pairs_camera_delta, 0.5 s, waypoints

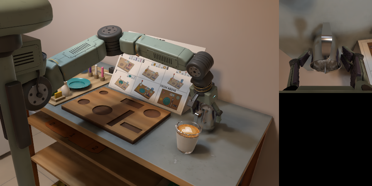R 261 81 999, 26 70 67, -69 -35 64, 92. Base. Camera 546, 6 -90 -43

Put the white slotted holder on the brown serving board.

position x=-16 y=-68 z=-22 rotation rx=-0.6 ry=-0.1 rz=+0.3 | base forward=+0 left=+0 turn_left=+0.0
